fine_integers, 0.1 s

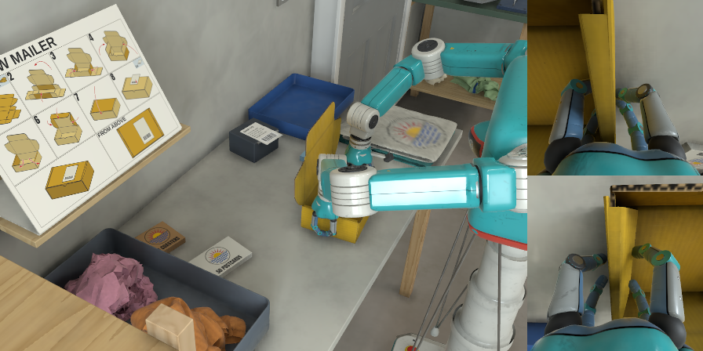R 449 -100 829, -1 1 -100, 72 69 0, 49, tips 0 -24 123, 38 0 124, 0 38 124, -25 0 123. L 455 133 809, 0 0 -100, -69 72 0, 11, tips 0 6 118, 18 0 118, 0 -18 117, -5 0 119. Base. Camera 115 1286 1868, 33 -73 -59, -91 -42 1
44863,-10029,82921,-12284,-28795,-60,4925,0,-2423,12331,3767,0,12361,0,3842,12351,-2517,0,12330,45502,13329,80905,11710,-29125,-16,1073,0,605,11779,1799,0,11750,0,-1809,11740,-537,0,11922,0,0,0

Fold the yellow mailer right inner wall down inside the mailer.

45029,-10072,82638,-12282,-28766,-35,4337,0,-1919,12319,3627,0,12341,0,3702,12349,-2011,0,12319,45337,13228,79598,11629,-29107,-119,0,0,-679,10912,-245,0,10685,0,-439,11163,2017,0,9898,8,0,-4
